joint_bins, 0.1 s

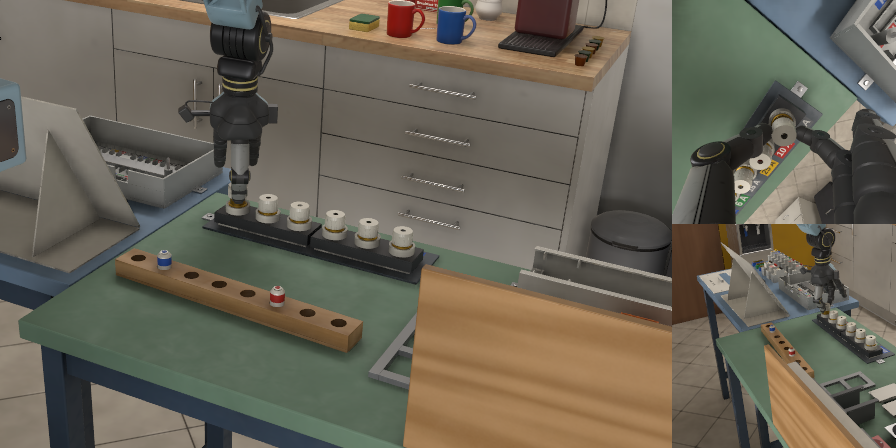R joints -2 70 10 76 -14 31 -22, 848 124 82, 6 5 -100, 78 62 8, 28, tips 0 -27 175, 30 102 174, 0 24 178, -30 105 172. Torso joints 787. Camera -410 -792 742, 79 45 -43, 51 -86 5

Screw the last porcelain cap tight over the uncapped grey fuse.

122 127 119 129 138 125 153 22 128 128 128 128 128 128 128 128 128 128 128 128 128
